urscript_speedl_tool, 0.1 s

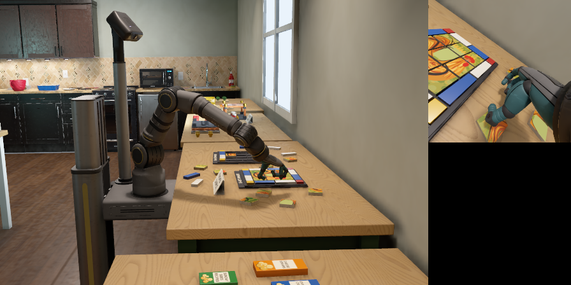R 203 428 1507, -2 96 28, 100 0 7, 33, tips 13 8 92, 13 71 93, 5 37 62. Base. Camera 476, 0 19 98, 100 1 0

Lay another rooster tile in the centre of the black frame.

speedl(in_tool([-0.247, 0.078, -0.063, -0.20, -0.09, 0.67]), a=5)
rq_move(151)
set_thumb([0.000, 0.000, 0.000])
set_index([0.000, 0.000, 0.000])
set_middle([0.000, 0.000, 0.000])
set_base([0.000, 0.000, 0.00])
